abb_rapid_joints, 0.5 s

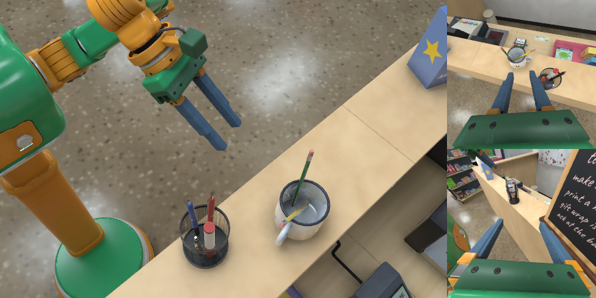R joints 70 92 -22 102 -38 81 -16, 322 -207 207, 48 77 -42, 79 -59 -18, 80. L joints 141 44 -91 81 -94 106 51, 435 263 228, 62 23 -75, 34 -94 -1, 34. Torso joints 940. Camera 679 31 753, -37 35 -86, 66 75 2
T_ROB_R: MoveAbsJ [69.9,92.2,-21.6,102.1,-38.0,80.7,-15.9], vmax, fine, tool0;
T_ROB_R: g_MoveTo 80.0;
T_ROB_L: MoveAbsJ [140.9,43.6,-91.2,81.3,-93.9,105.8,50.8], vmax, fine, tool0;
T_ROB_L: g_MoveTo 34.5;
Set_torso [939.9];

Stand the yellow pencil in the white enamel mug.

T_ROB_R: MoveAbsJ [69.9,92.6,-21.7,102.3,-37.7,80.5,-16.1], vmax, fine, tool0;
T_ROB_L: MoveAbsJ [142.3,43.6,-92.5,81.6,-91.8,106.3,51.9], vmax, fine, tool0;
